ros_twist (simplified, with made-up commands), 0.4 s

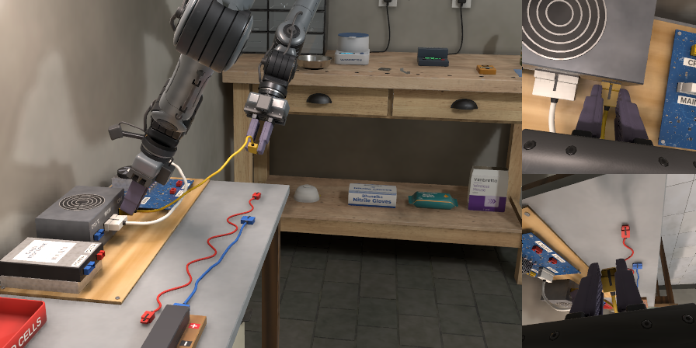R 233 -138 102, 15 57 -81, -99 5 -15, 20. L 414 155 53, 45 4 -89, 9 -100 0, 20. Base. Camera -164 1339 562, 24 -92 -33, -97 -25 0

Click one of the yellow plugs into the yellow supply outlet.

right_twist: {linear: {x: 0.000, y: 0.000, z: 0.000}, angular: {x: 0.00, y: 0.00, z: 0.00}}
right_gripper: {position: 0.000}
left_twist: {linear: {x: -0.047, y: -0.008, z: -0.020}, angular: {x: 0.02, y: 0.04, z: -0.06}}
left_gripper: {position: 0.000}
cmd_vel: {linear: {x: 0.002, y: 0.000}, angular: {z: -0.002}}
